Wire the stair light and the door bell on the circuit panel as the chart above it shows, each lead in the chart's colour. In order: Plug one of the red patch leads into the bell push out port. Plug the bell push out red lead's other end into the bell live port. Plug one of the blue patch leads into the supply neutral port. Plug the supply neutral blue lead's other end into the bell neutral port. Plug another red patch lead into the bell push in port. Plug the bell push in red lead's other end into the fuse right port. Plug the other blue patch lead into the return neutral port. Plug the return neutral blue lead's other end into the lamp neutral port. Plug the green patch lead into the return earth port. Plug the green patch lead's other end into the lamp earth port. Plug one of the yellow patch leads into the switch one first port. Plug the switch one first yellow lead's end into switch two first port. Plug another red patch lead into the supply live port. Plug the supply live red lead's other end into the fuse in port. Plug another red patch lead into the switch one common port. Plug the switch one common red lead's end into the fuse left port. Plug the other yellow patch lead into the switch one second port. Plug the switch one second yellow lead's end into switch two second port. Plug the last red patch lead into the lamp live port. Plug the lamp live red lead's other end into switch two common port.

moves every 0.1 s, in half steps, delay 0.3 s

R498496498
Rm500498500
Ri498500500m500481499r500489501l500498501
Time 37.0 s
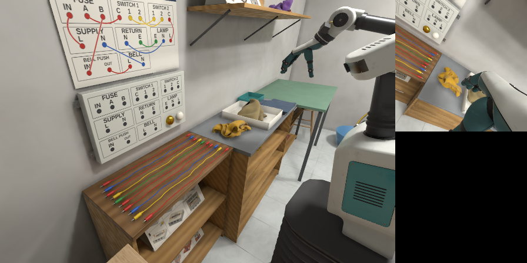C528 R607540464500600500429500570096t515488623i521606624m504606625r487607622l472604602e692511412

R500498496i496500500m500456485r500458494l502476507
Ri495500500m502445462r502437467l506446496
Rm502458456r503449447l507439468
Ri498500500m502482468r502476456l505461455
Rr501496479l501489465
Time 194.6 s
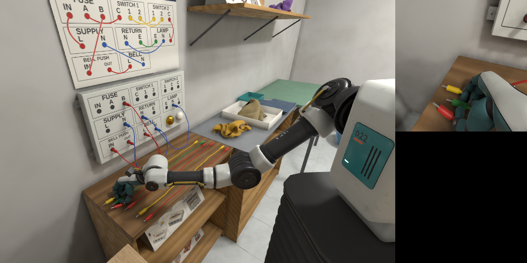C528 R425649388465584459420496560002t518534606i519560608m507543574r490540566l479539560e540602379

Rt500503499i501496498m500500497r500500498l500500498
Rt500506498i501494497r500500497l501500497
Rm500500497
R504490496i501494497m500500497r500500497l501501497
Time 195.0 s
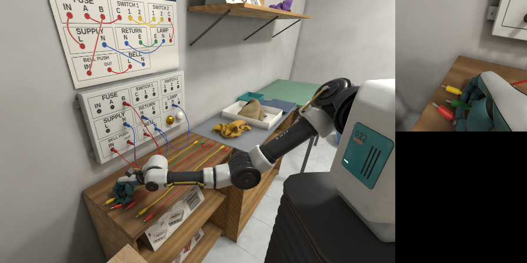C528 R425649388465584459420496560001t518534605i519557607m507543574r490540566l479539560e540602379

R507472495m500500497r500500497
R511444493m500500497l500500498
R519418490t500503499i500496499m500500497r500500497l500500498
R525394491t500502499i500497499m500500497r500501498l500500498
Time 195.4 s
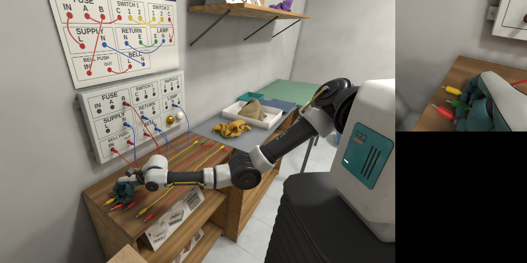C528 R425648387465584459420496560001t518535606i519557608m507544570r490540562l479540556e541602379

R529374497t500503499i500496498m500501498l500501498
R535362510500504500500r500501499
R544362523500514500500t500504498i501495497m500501499r500501499l500501499
R554370535500524500500t500505498m500500498r500501498l500501499
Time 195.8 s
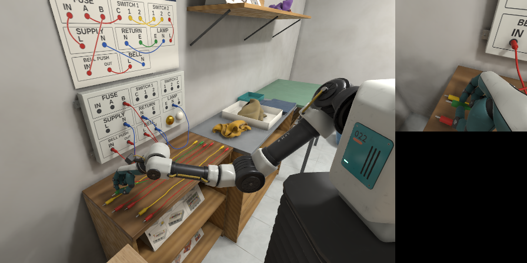C528 R429628386464584459421496561001t518535606i518557608m507544566r490541559l479540553e544605379

R565378546500532500500t500506497i501494497m500500498l500501499
R572388559498540500500r499501498l500500499
R578396570498548500500t501507497
R579410578498554502500
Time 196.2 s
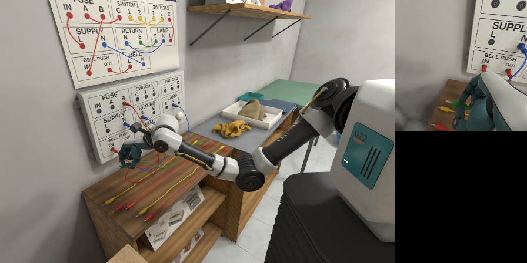C528 R438605392459584464428496570001t518535606i518557608m507545564r490542557l478542552e545605380

R578422586500558502500
R574434591500562500500
R568446593498562500500
R555464595498562500500
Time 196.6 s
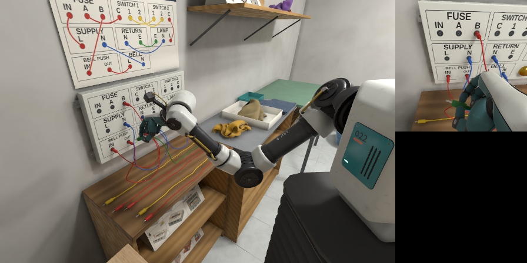C528 R453586407448583478456496590001t518535606i518557608m507545563r490543556l478542551e544605384

R541480599500562500500
R526496602500562498500
R514512604498564496500
R502526605497562494500
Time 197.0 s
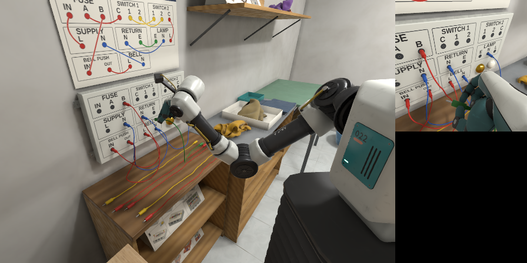C528 R465577427443582500497498600001t518535606i518557608m507545563r489543556l478542551e542602392

R489536607495560493500
R478544602495554493500
R467546589496540496500
R460538568498524498500
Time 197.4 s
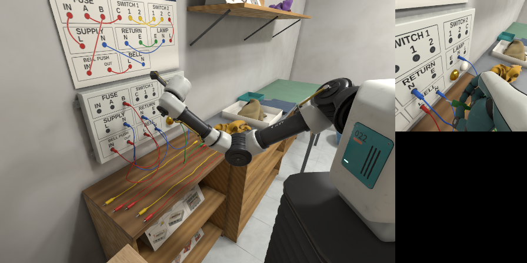C528 R467581449451584522539499592001t518535606i518557608m507545563r489543556l478542551e540596401

R458522545
R467508524500500500500
hold
hold
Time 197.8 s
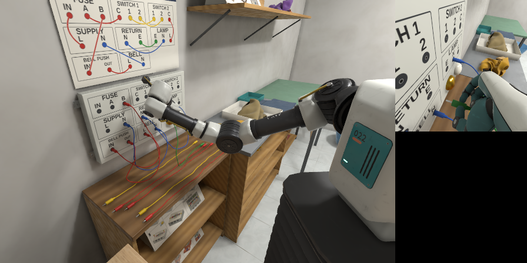C528 R459591468460587531561500579001t518535606i518557608m507545563r489543556l478542551e531582405

R502496496t500504498i501495497
Rt500503499i501496498m500500501r500500501
Rm500500502r500500502l501499501
R500496498l501499502
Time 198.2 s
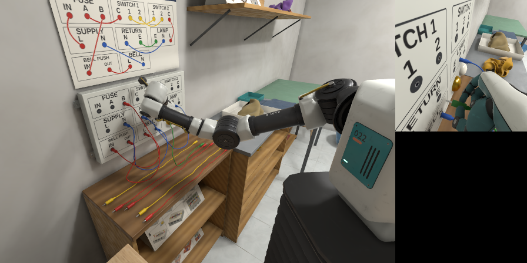C528 R457592469460587530561500580001t518535606i518557608m507545563r489543556l478542551e530580405

R496496504m500500502r500499502
R489494507
R489494507
R493496505
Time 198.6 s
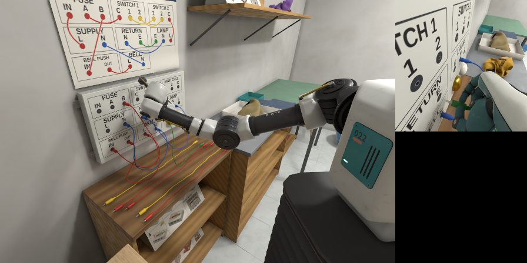C528 R456592469460587530560500580001t518535606i519557608m507545565r490542558l478541553e529579405

R496496504
R498494504
R498494502
hold
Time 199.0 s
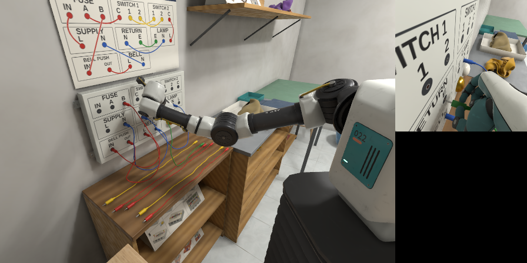C528 R454592471460587530560500580001t518535606i519557608m507545566r490542559l478541553e528577404

R500496500
hold
hold
Rm500500501
